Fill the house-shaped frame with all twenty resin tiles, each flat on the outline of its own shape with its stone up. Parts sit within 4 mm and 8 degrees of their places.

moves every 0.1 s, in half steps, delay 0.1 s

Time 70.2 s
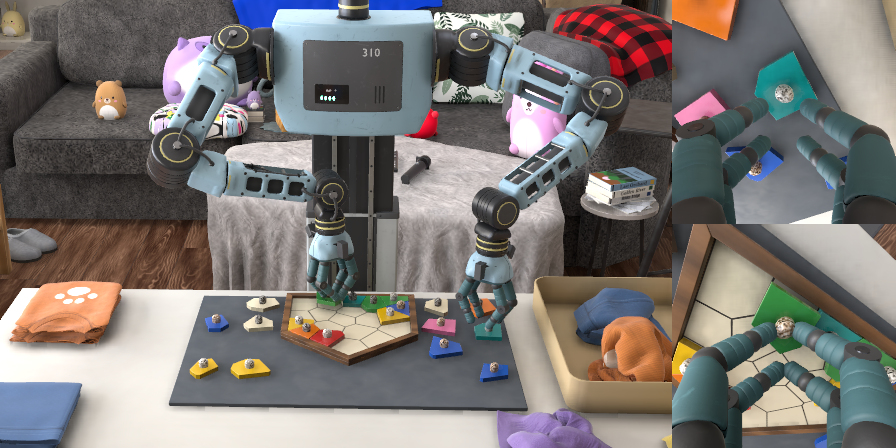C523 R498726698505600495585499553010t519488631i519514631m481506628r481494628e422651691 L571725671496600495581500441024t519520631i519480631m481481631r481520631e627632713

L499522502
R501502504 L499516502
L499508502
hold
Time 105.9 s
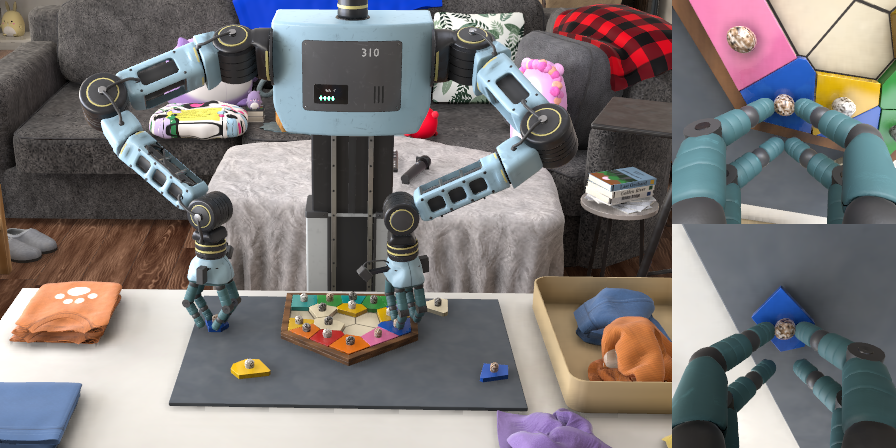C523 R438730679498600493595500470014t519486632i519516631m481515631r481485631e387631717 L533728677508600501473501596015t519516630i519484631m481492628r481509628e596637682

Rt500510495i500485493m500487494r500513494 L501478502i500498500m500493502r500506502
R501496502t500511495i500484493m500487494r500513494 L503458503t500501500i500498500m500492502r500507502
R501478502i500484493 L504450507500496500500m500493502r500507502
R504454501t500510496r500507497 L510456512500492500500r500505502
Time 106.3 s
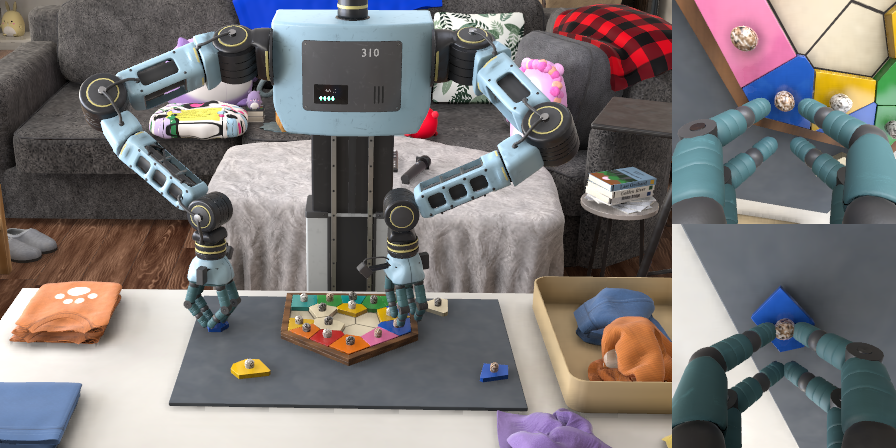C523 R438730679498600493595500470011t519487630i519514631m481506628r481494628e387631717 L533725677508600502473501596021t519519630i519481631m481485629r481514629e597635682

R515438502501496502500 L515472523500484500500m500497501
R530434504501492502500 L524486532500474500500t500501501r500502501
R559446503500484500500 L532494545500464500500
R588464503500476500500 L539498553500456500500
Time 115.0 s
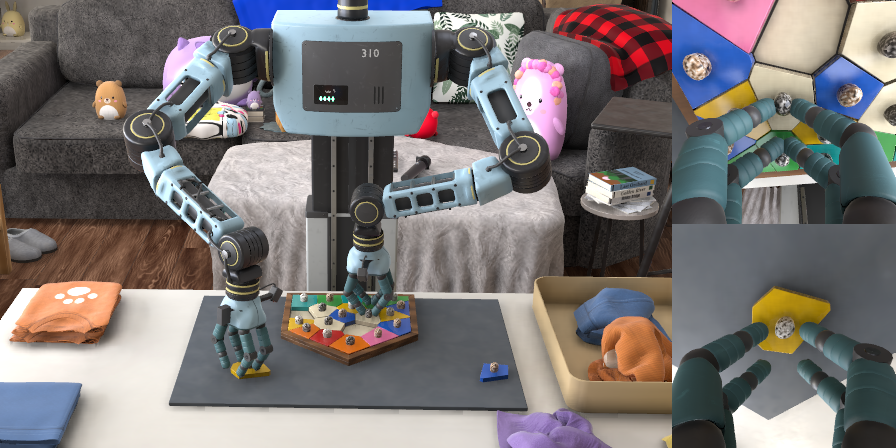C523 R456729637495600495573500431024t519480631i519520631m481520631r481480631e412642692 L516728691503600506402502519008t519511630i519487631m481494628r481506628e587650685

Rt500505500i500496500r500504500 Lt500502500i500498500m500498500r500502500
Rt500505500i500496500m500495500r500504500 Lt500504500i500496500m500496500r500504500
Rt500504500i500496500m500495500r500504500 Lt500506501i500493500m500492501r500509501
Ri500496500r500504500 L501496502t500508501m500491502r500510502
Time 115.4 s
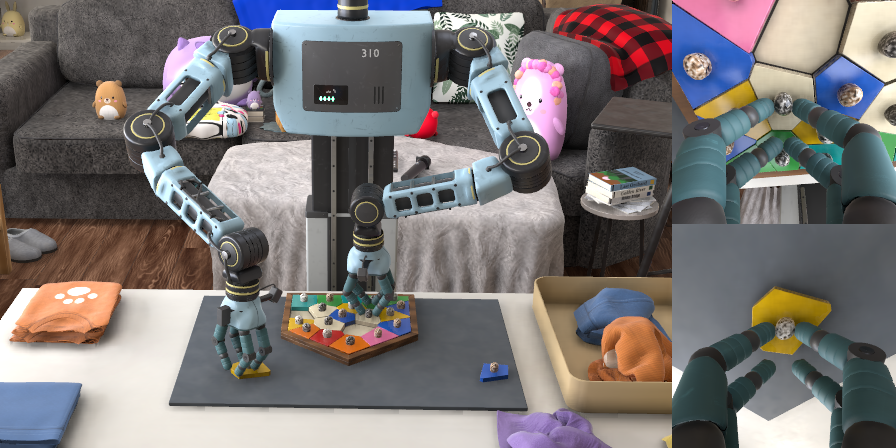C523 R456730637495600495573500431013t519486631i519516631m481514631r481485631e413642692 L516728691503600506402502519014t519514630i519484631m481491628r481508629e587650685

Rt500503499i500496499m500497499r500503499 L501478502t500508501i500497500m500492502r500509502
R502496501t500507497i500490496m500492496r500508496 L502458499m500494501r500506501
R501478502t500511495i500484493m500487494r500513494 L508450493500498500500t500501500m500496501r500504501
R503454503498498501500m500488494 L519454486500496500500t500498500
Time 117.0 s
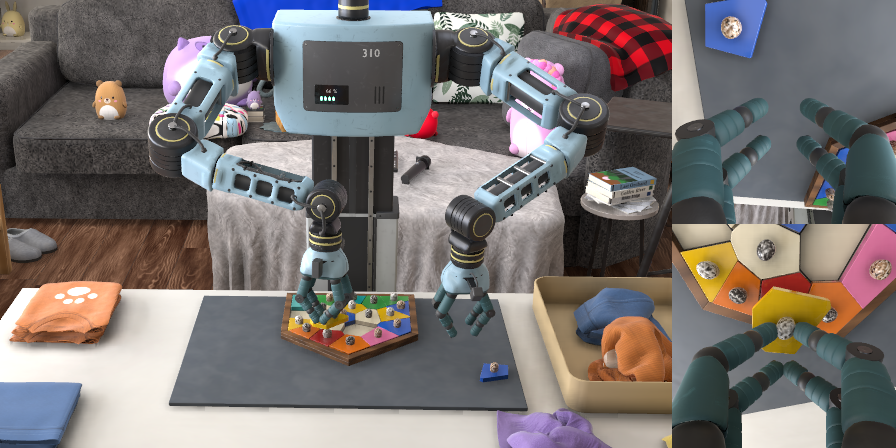C523 R496717661498600493596500471010t518488631i519515631m481507628r481492629e424642685 L559719652499600508401500487024t519520631i519480631m481480631r481519631e613635694

R573522549501474498500 L559512447498488499500
R549524533501482498500t500506498i500491497m500497500r500502499 L538518466499492498500
R525518520t500507497i500489496m500496498r500504498 L518514484
R509510510t500505498i500492498m500499500r500501500 L507508494
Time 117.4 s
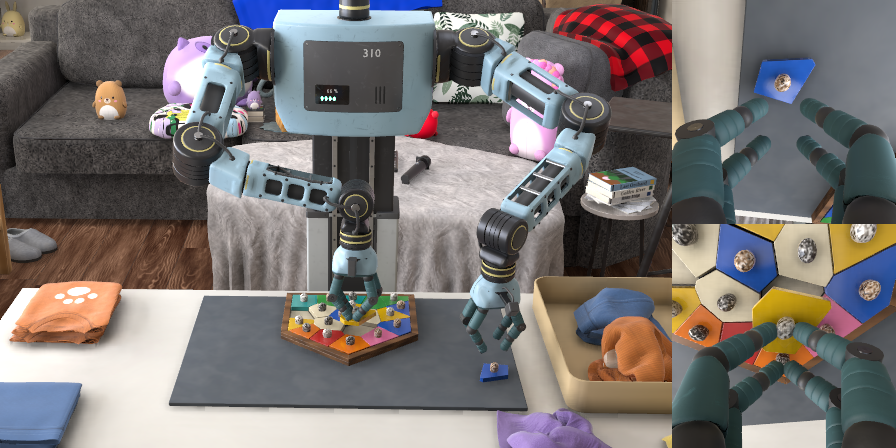C523 R508720669499600493599500486010t518488631i519515631m481506629r481493629e435646684 L570721643498600508402500480024t519520631i519480631m481480631r481519631e614635694

Ri500493498 L500502500498498499500
hold
Ri500492497 L499498502
hold
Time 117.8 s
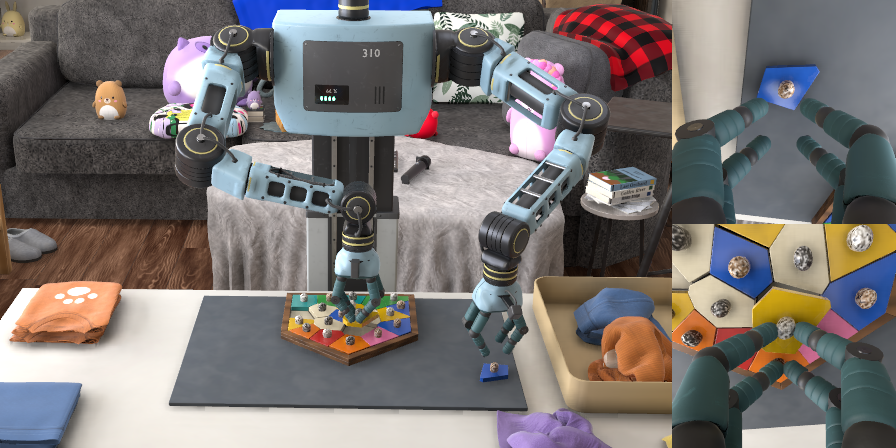C523 R509721669500600494599499487010t518488631i519515631m481507629r481492629e436647684 L570722642498600507402500479024t519520631i519480631m481480631r481519631e613635694

Rt500504499m500500499r500500499
hold
R494498502i500493498 L495496504
hold
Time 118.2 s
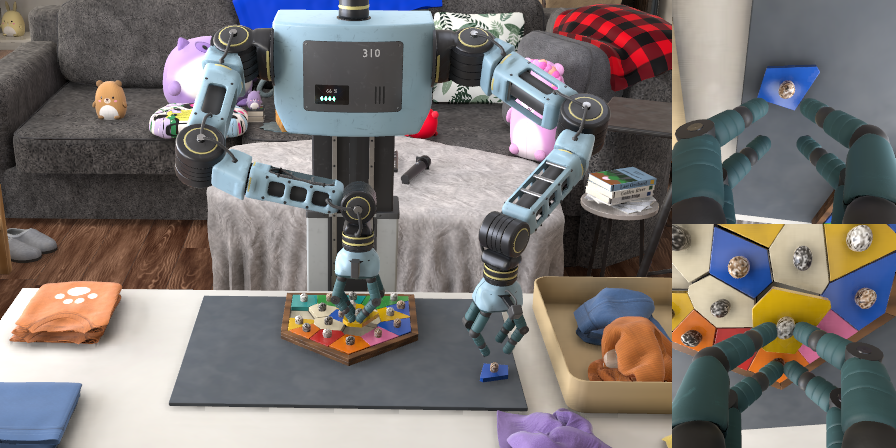C523 R509721669500600494599499487011t518488631i519515631m481507629r481492629e436647684 L570722642498600507402500479024t519520631i519480631m481480631r481519631e614635694

hold
Rt500505498i500492497m500499500r500501500
hold
R499500502
hold
R497506503498504501500 L498506501
R494518502498510501500 L497520497e486504489
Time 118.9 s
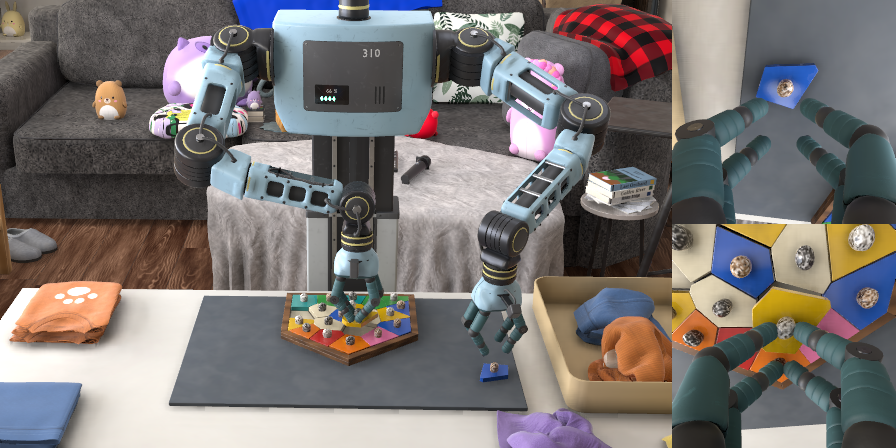C523 R509721669500600494599499487010t518488631i519515631m481507629r481492629e436647684 L570722643498600507402500479024t519520631i519480631m481480631r481519631e614635694

R494528502498512501500 L497532497
R496532501 L498534499500502500500
R498528501 L498530501
R499520502499502498500 L499520502
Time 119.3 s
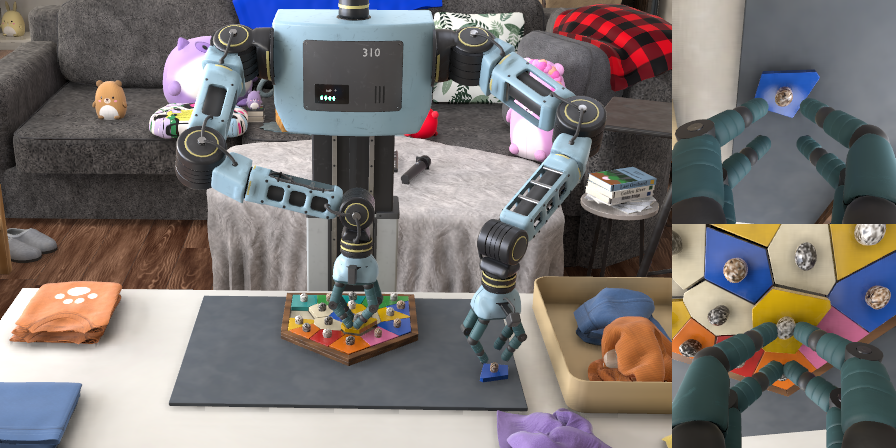C523 R508725669499600493598500481010t518488631i519515631m481507629r481492629e436649685 L570726642498600507402500479024t519520631i519480631m481480631r481519631e612636693

L499512502500500500500
R498506501
hold
hold
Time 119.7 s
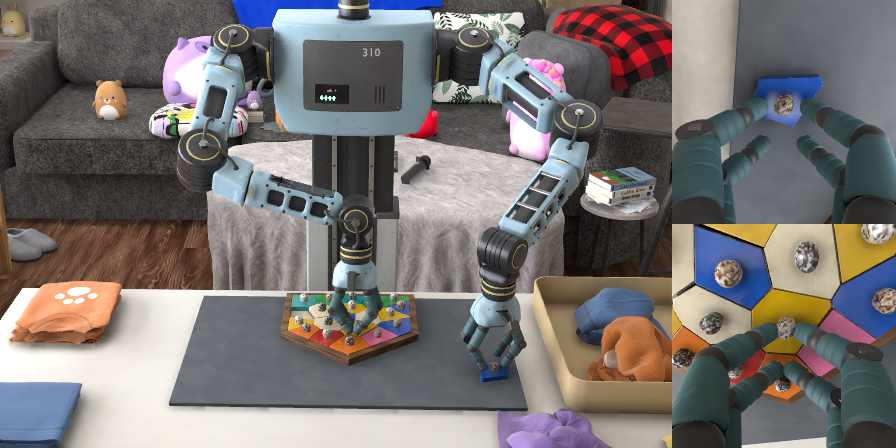C523 R508728669500600493598499481010t518488631i519515631m481507629r481492629e436650686 L570729642498600507402500480024t519520631i519480631m481480631r481519631e610637692

Rt500503499i500493498m500498500r500502500 L499500502t500495500i500504500m500504500r500495500
Rt500501500i500498499m500499500r500501500 L499502502
Rt500499500i500501500m500501500r500499500 Lt500495500i500504500m500505500r500495500
Rt500497500i500503500m500504500r500496500 Lt500495500i500504500m500504500r500495500
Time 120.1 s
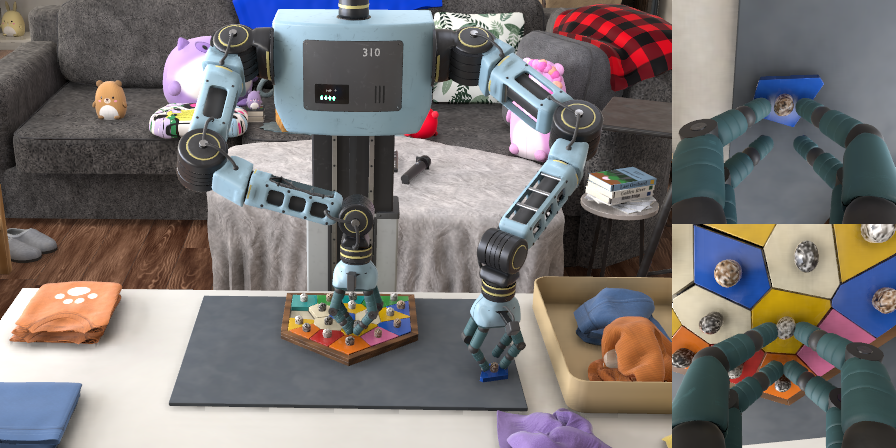C523 R508728669500600493598499481011t518488631i519515631m481507629r481492629e436650686 L570730642498600507402500480017t519516631i519482631m481483631r481516631e610638692

Rt500495500i500505500m500506500r500494500 Lt500495500i500504500m500504500r500496500
R499498502t500491500i500507500m500509501r500492501 Li500504500m500504500
R499478502t500491500i500507500m500509502r500492502 Lt500498499i500503499m500503499r500497499
R499456502t500492500i500504500e494478487 L499496502t500494497i500510496m500508496r500492496
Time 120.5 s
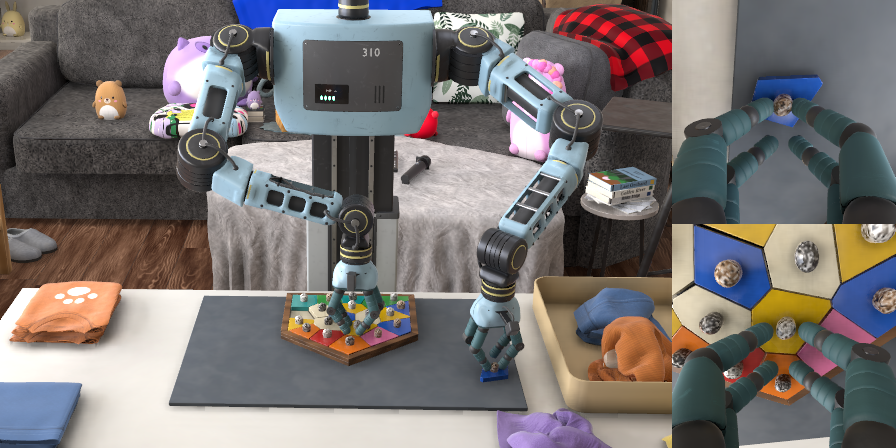C523 R508728669500600493598499481023t518482631i519521631m481514630r481486629e436650686 L569730642498600507402500480012t519513632i519485631m481488631r481512631e610638692

R496438501t500498500i500499500m500505501r500496501 L499478502t500491495i500515493m500512494r500487493
R490430501t500502500i500497500 L497454503t500490495i500516493m500512494r500487494
R478414502r500498500 L491436505500496500500t500490496i500516493m500509496
R468402503 L483434511500492500500
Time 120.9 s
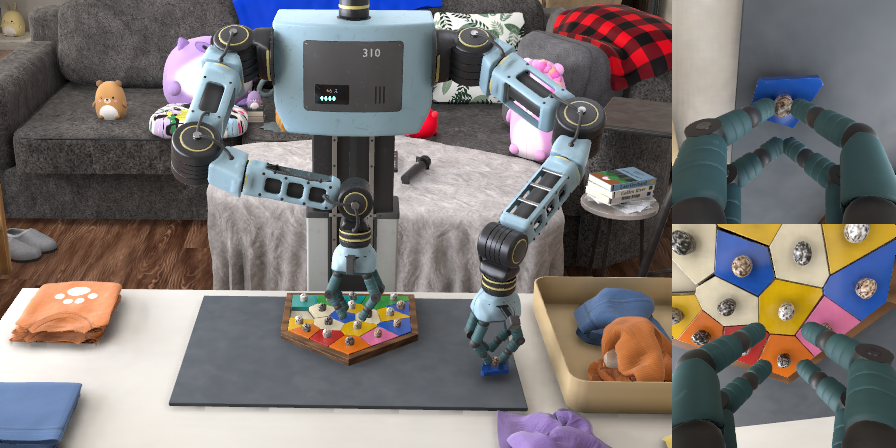C523 R507718669500600492598499481026t518479631i519521631m481519631r481481631e434646684 L569725642498600507402500480010t519512630i519486630m481493628r481505628e611636693

R452424501 L464444519500482500500
R442458500501500502500 L444460531500474500500
R427486501 L423478542500462500500
R417496501 L403490552500452500500
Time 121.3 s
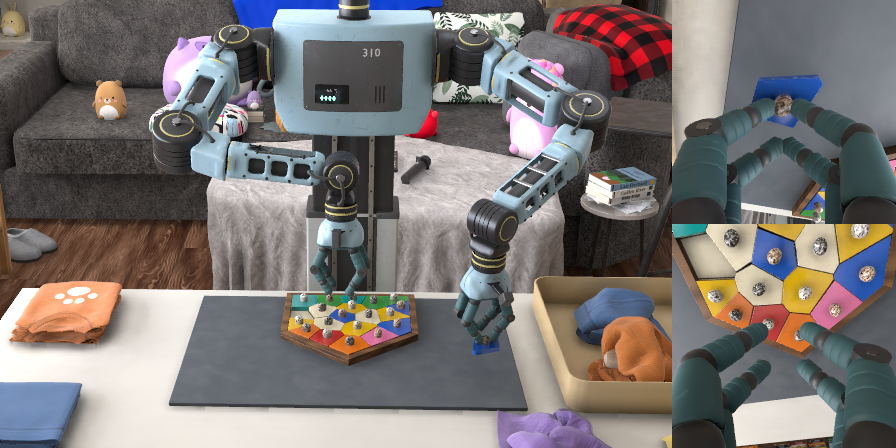C523 R500706669500600492598499481024t518480631i519520631m481520631r481480631e426640683 L563717645498600506405500469010t519512630i519486630m481493628r481505628e614633693

R411498501 L383496562502442499500
R406500500e425476535 L368498568502434499500
R406500500 L359498573500428500500
R404500501 L357498573500426500500e432536466
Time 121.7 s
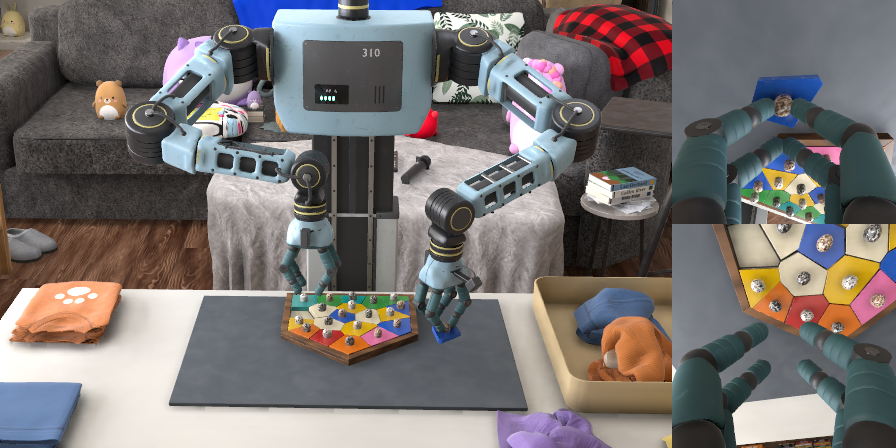C523 R485706669500600492598499481024t518480631i519520631m481520631r481480631e413637689 L544716655496600506421500439010t519512630i519486630m481493628r481505628e609636691

R406500500501500502500 L357498575501424502500
R406500500 L357498573501424502500
R407500502 L359498573501424502500
R407498502 L361498572500426500500
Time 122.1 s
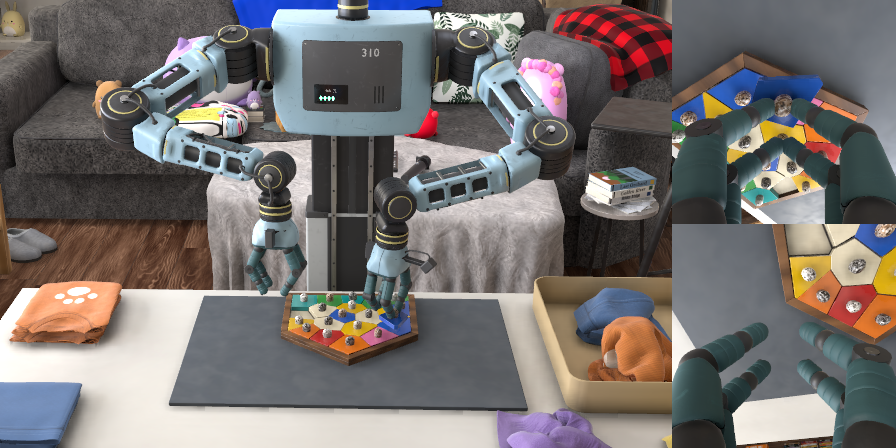C523 R469706669499600493598499481024t518480631i519520631m481520631r481480631e401633697 L519716667494600503454500411009t519512630i519486630m481493628r481505628e597643685

R409498502 L363498572501426502500
R413498501501500502500 L367498571501426502500
R419500501 L377498565501430502500
R429500500 L390500559500438500500
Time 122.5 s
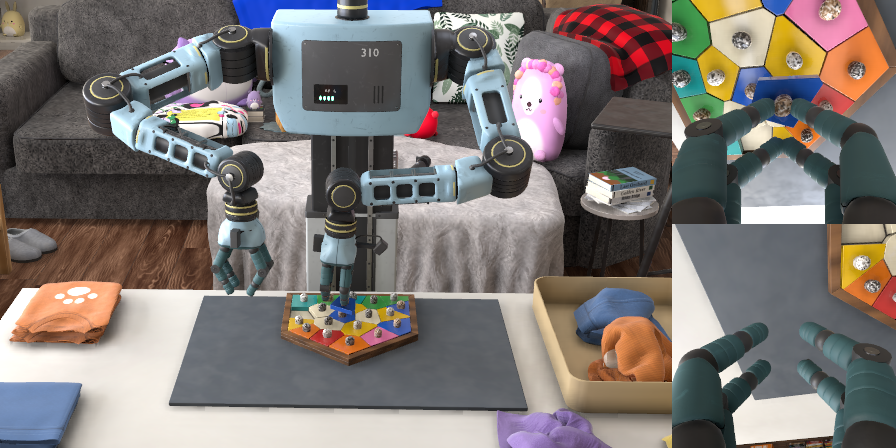C523 R453706669499600493598500481024t518480631i519520631m481520631r481480631e391629707 L496716679493600501495501400009t519512630i519486630m481493628r481505628e578652684

R442500500 L410508549501448502500
R456498500 L428516540501458502500
R471494500 L452524529499470502500
R482490501 L470524519498482501500
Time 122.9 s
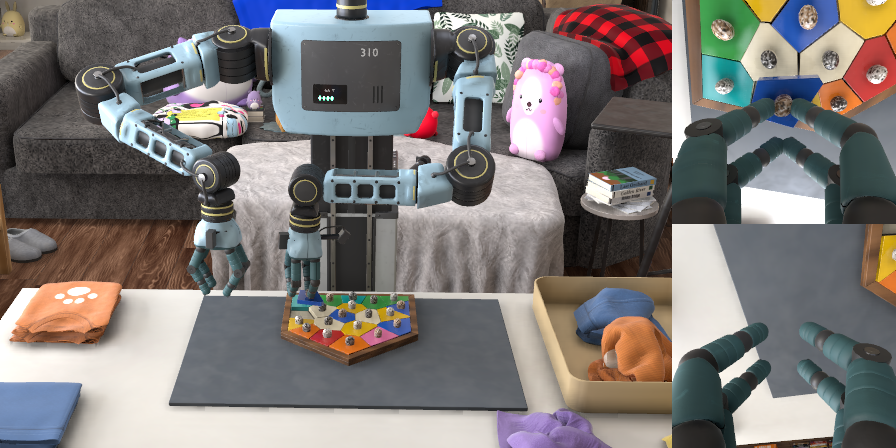C523 R443706669499600493598500481024t518480631i519520631m481520631r481480631e387626715 L480718687493600499525501403009t519512630i519486630m481493628r481505628e562658687

R490490503 L487518512498490501500
L495508506
R501496502
L501500502
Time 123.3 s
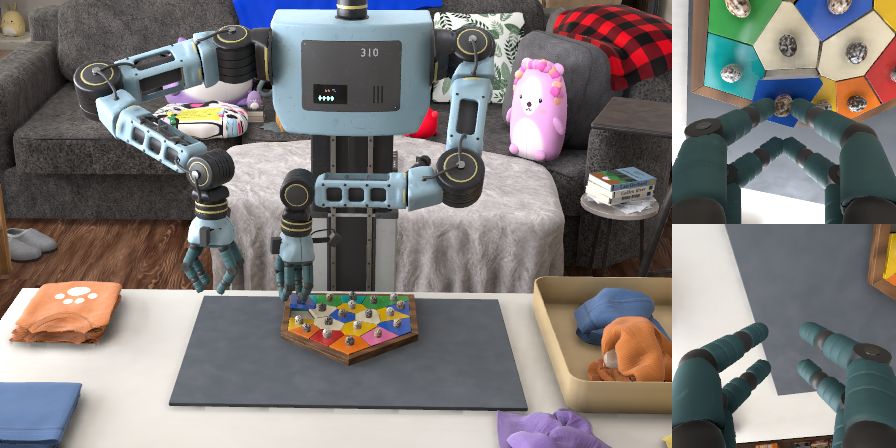C523 R441705669499600493598500481024t518480631i519520631m481520631r481480631e386625717 L478721688494600498531500405009t519512630i519486630m481493628r481505628e558660689

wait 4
R505498503 L504500501
R507498502
hold
hold
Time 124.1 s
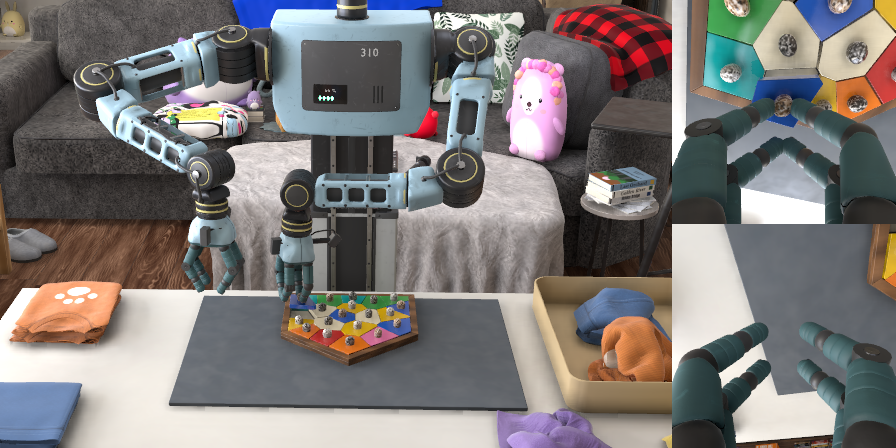C523 R442705668499600493598500481024t518480631i519520631m481520631r481480631e386625717 L478721688493600498531500405009t519512630i519486630m481493628r481505628e558660689

L503498503
hold
hold
L503508497501502502500
L503516495
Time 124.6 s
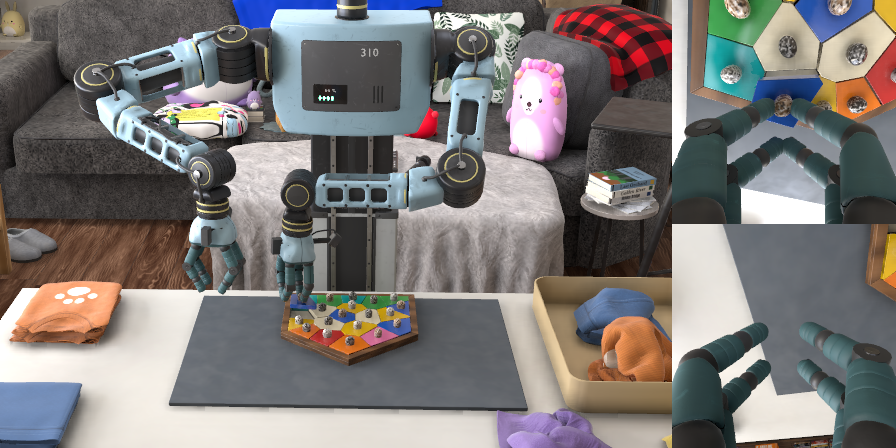C523 R442705668499600493598500481024t518480631i519520631m481520631r481480631e386625717 L478721688493600498531500405009t519512630i519486630m481493628r481505628e558660689

L503522495
L501520498
L500520500
L502520501
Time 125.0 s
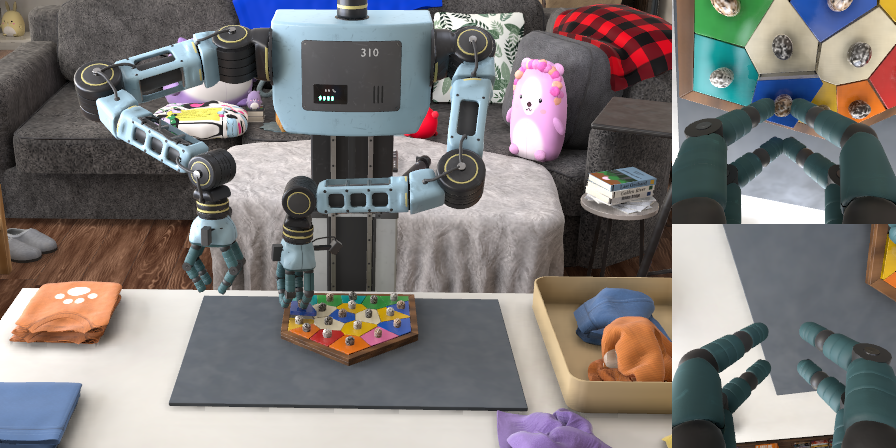C523 R442705668499600493598500481024t518480631i519520631m481520631r481480631e386625717 L478725687493600499530501405009t519512630i519486630m481493628r481505628e558660690

L502518501
L502514501
hold
hold
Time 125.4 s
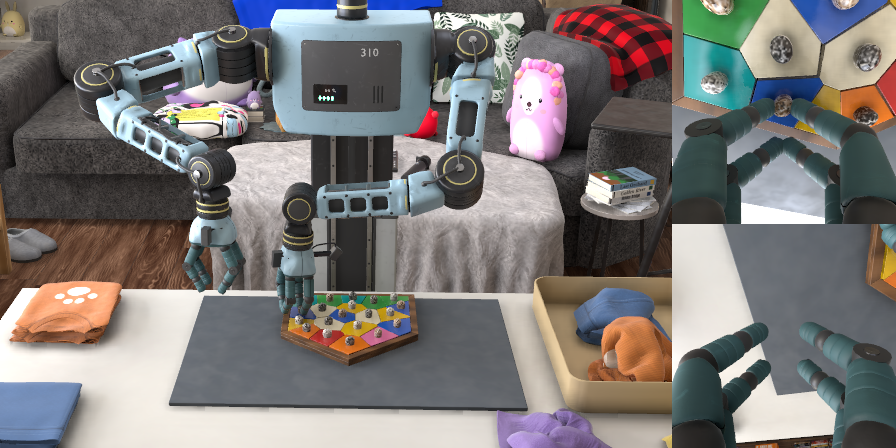C523 R442705668499600493598500481024t518480631i519520631m481520631r481480631e386625717 L478728687493600499530501405009t519512630i519486630m481493628r481505628e558661690

hold
L502498501t500493498i500513495m500507497r500493497
L502496501t500498499i500504498m500502499r500498499
Lt500501500i500499500m500499500r500501500
Lt500503500i500497500m500497500r500503500
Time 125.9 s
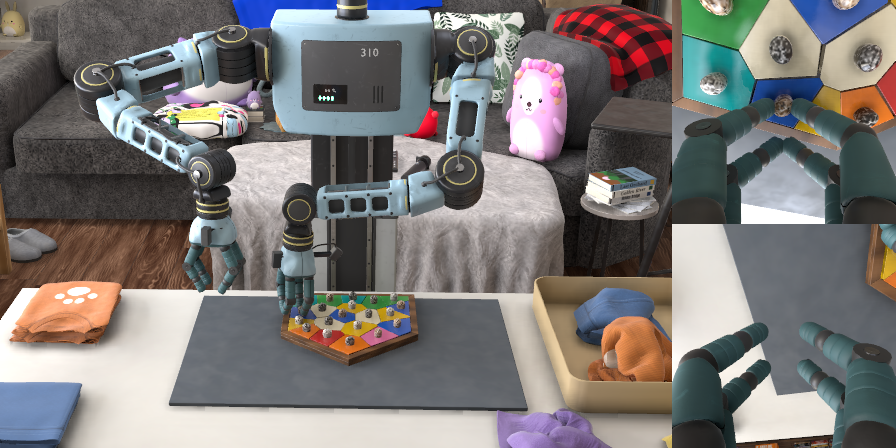C523 R442705668499600493598500481024t518480631i519520631m481520631r481480631e386625717 L478728687493600499530501405011t519513631i519485631m481493628r481506628e558661690

Lt500505500i500495500m500495500r500505500
L501496502t500506500i500494500m500492501r500510501
L501476504i500497500m500491502r500510502
L503456503m500493502r500508502
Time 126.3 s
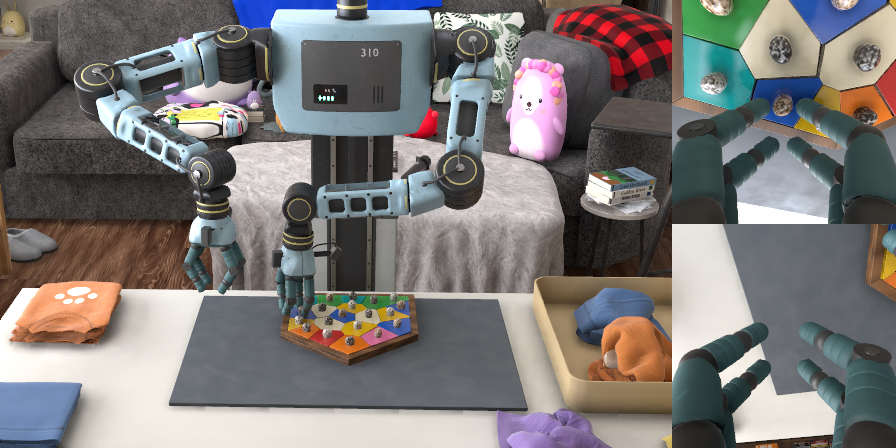C523 R442705668499600493598500481024t518480631i519520631m481520631r481480631e386625717 L478727687493600499530501405022t519518631i519480631m481487629r481513629e558661690

L513440500m500495501r500505501
L524430495m500497501r500503501
L547414490r500502501
L573404485
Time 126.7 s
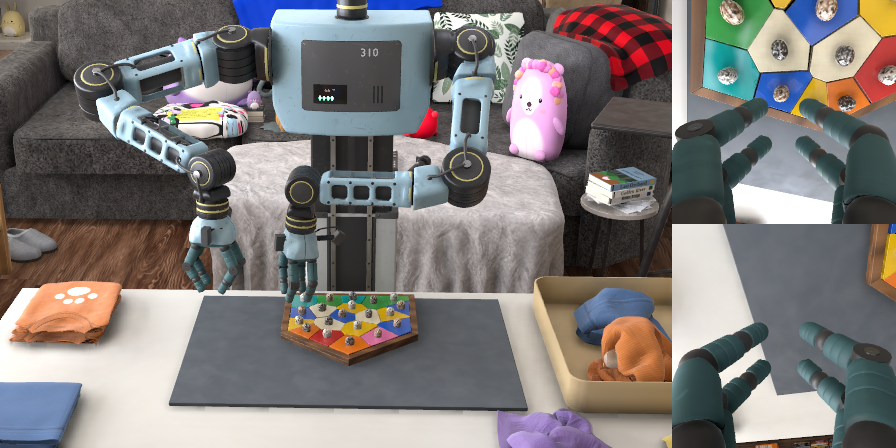C523 R442705668499600493598500481024t518480631i519520631m481520631r481480631e386625717 L480717687492600498530501405024t519520631i519480631m481481630r481519631e560659688

L605424480
L628458475
L648486471
L657496468
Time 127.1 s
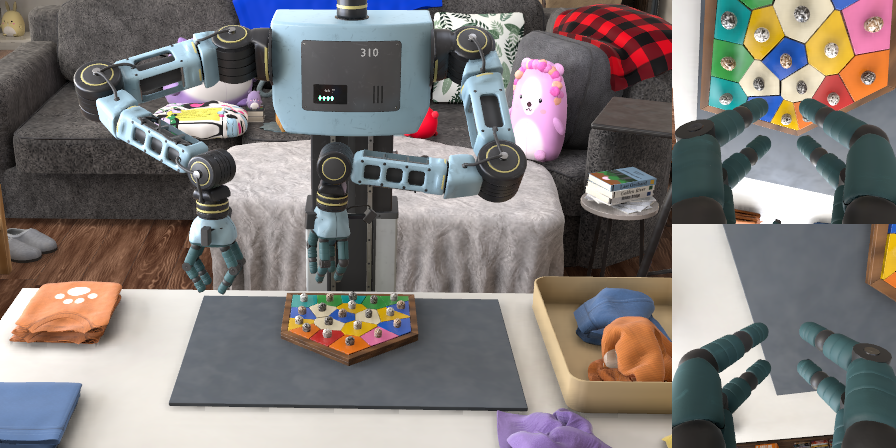C523 R442705668499600493598500481024t518480631i519520631m481520631r481480631e386625717 L497706683492600498530501405024t519520631i519480631m481481631r481520631e575655685

L663500467
L663500467
L665500466499500496500e635438560
L663500467
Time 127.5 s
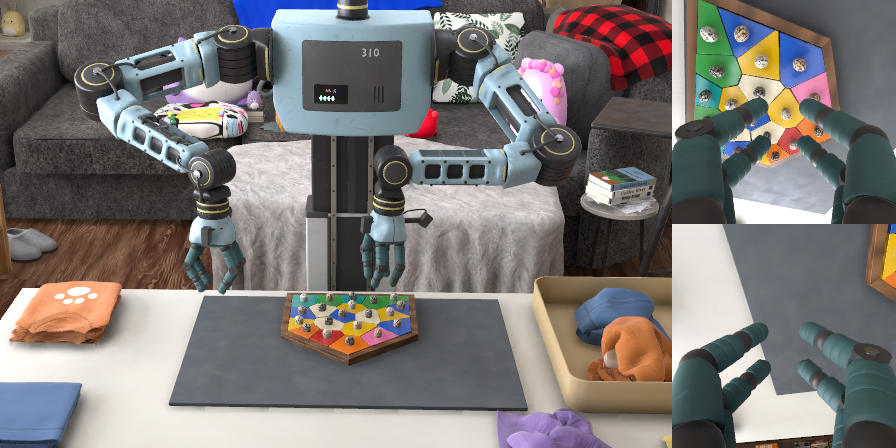C523 R442705668499600493598500481024t518480631i519520631m481520631r481480631e386625717 L524706677492600498530501405024t519520631i519480631m481481631r481520631e601649691

L659500468
L650500470
L632500474
L608498479
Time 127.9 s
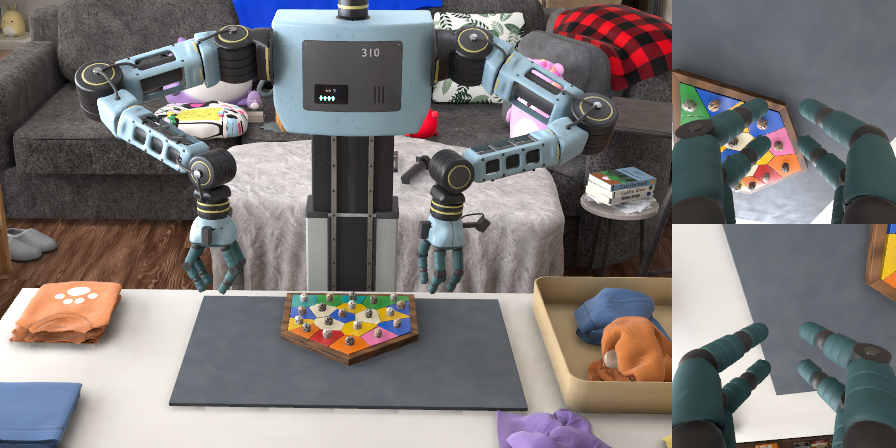C523 R442705668499600493598500481024t518480631i519520631m481520631r481480631e386625717 L550706671493600498530500405024t519520631i519480631m481481631r481520631e620638704

L577494486
L551490489
hold
L512494499
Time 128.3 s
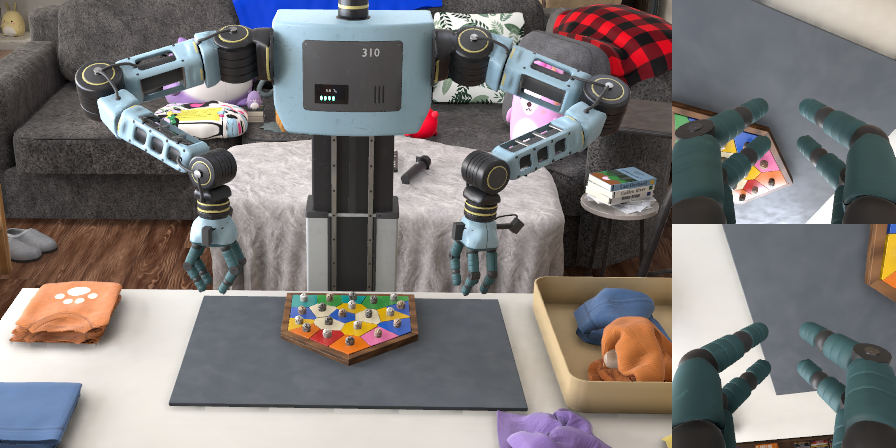C523 R442705668498600493598500481024t518480631i519520631m481520631r481480631e386625717 L563705669493600498530500405024t519520631i519480631m481481631r481520631e627631712

hold
hold
hold
hold
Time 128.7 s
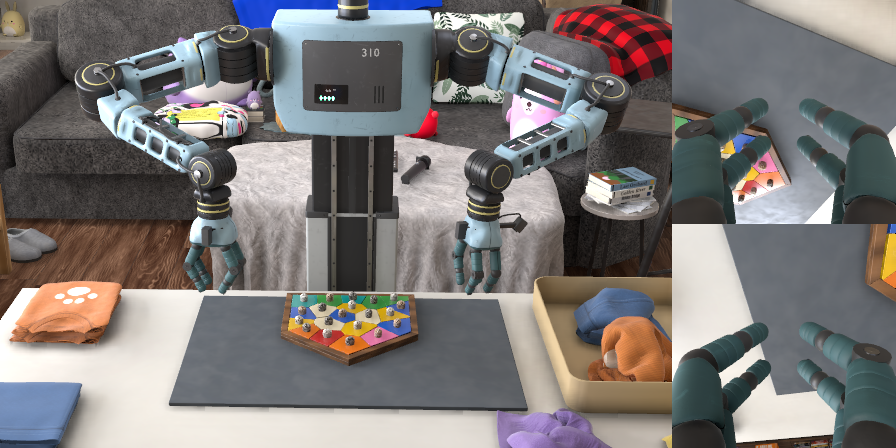C523 R442705668498600493598500481024t518480631i519520631m481520631r481480631e386625717 L564704668493600498530500405024t519520631i519480631m481481631r481520631e628630713

hold
L499500502
hold
L499500502
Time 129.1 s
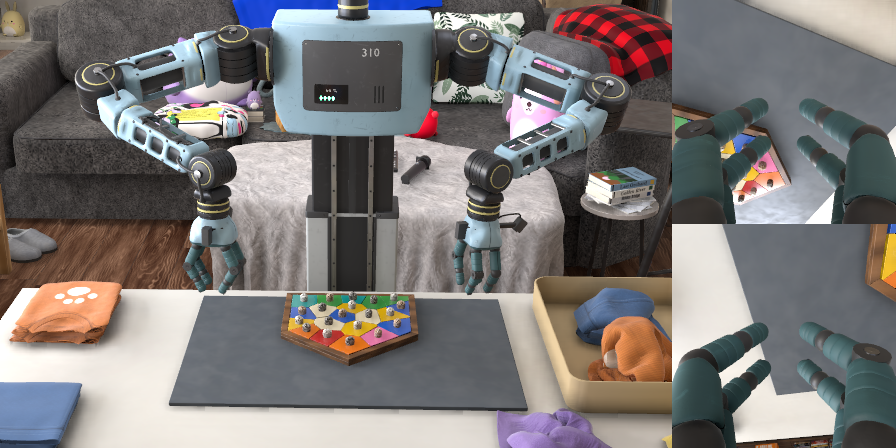C523 R442705668498600493598500481024t518480631i519520631m481520631r481480631e386625717 L564704668493600498530500405024t519520631i519480631m481481631r481520631e628630713

hold
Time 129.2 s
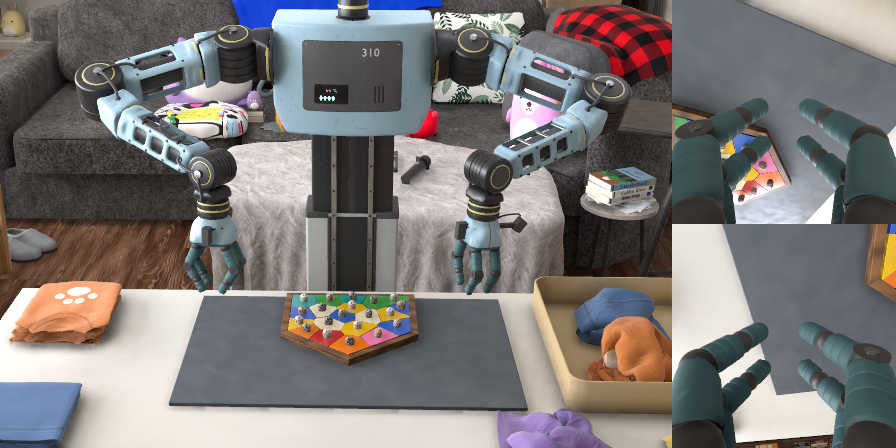C523 R442705668498600493598500481024t518480631i519520631m481520631r481480631e386625717 L564704668493600498530500405024t519520631i519480631m481481631r481520631e628630713

hold
hold
hold
hold
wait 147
done
